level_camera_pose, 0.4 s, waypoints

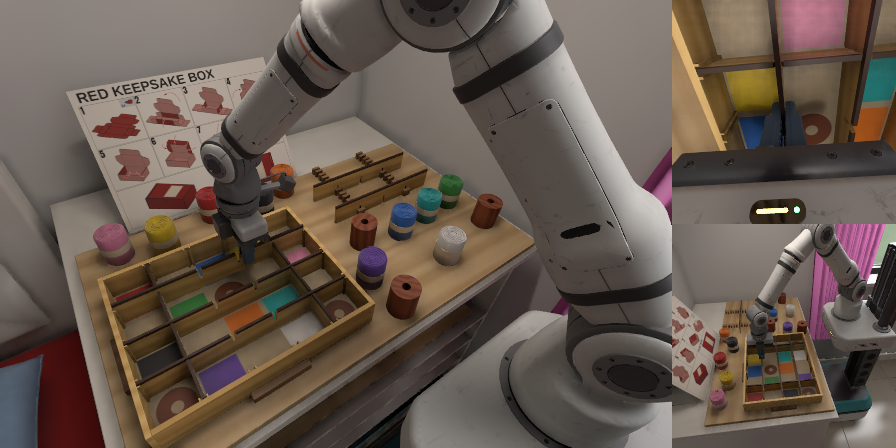R -142 532 474, -1 100 0, 58 0 -82, 3. Base. Camera 593, 3 68 73, 100 -5 0
R465633369499600500558500418003 B500500500

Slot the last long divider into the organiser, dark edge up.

R464636369499600500558500418000
